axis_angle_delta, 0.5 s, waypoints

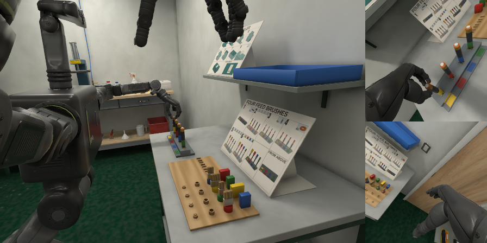R 324 -422 498, 1 0 -100, 100 -1 1, 96, tips 15 -12 123, 21 106 124, 4 106 125, -13 107 122, -28 104 102. L 443 502 143, 1 -3 -100, -91 42 -2, 14, tips 15 -33 124, 24 -62 125, 6 -61 125, -10 -41 62, -22 -39 57. Base. Camera 255 -701 462, 19 94 -28, 97 -22 -7

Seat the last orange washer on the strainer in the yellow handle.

right position: 0.0 0.0 0.0
left position: 0.0 0.0 0.0; rotation: -0.89 0.21 -0.40 0.1; gripper: 2.2; thumb: 0.0 0.4 0.0; index: 0.0 -0.3 0.0; middle: 0.0 -0.3 0.1; ring: 0.0 0.0 0.1; little: 0.0 0.0 0.0
base: 0.0 0.0 0.0
